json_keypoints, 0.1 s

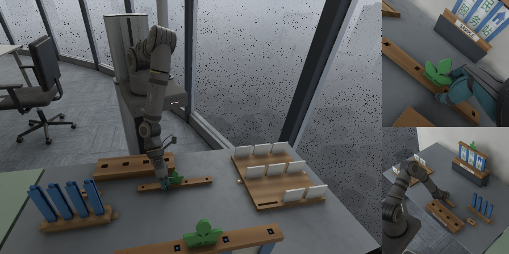R 517 -64 15, 6 17 -98, 96 -29 1, 20, tips 13 23 104, 17 56 105, 4 56 105. Base. Camera 999 -217 625, -73 38 -57, 45 90 2
{"arm": {"points": [510.4, -84.6, 133.5, 498.1, -58.3, 15.3, 536.8, -70.0, 15.6], "thumb": [13.0, 23.2, 104.3], "index": [17.2, 56.0, 105.1], "middle": [3.5, 56.5, 104.9]}, "base": [0.0, 0.0, 0.000]}

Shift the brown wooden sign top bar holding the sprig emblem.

{"arm": {"points": [509.3, -84.9, 131.7, 504.2, -60.6, 13.6, 528.8, -68.0, 13.8], "thumb": [14.9, 45.1, 96.1], "index": [16.8, 41.5, 100.3], "middle": [3.8, 48.7, 102.1]}}
